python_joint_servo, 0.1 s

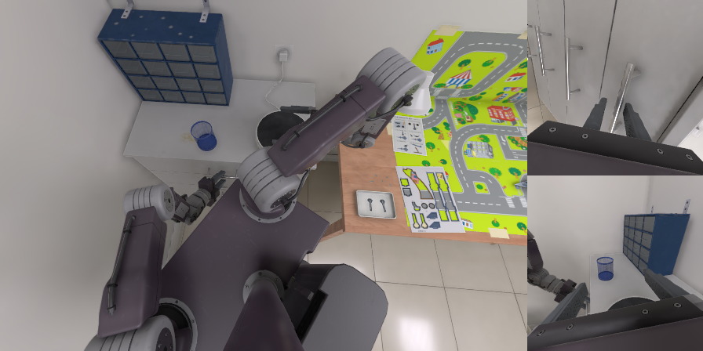R joints 111 59 110 50 83 -4, 178 -433 332, 92 30 -24, 36 -91 22, 110. L joints -42 99 81 143 56 -78, 334 -234 43, 16 -81 -56, 30 -50 81, 34. Torso joints 718. Camera -27 -50 937, 22 -31 -92, -81 -58 0
right.servo_j([1.933, 1.024, 1.917, 0.865, 1.451, -0.078])
right.gripper.move(0.110)
left.servo_j([-0.729, 1.722, 1.418, 2.496, 0.979, -1.370])
left.gripper.move(0.034)
torso.move(0.718)

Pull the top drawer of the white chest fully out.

left.servo_j([-0.728, 1.720, 1.421, 2.498, 0.980, -1.371])
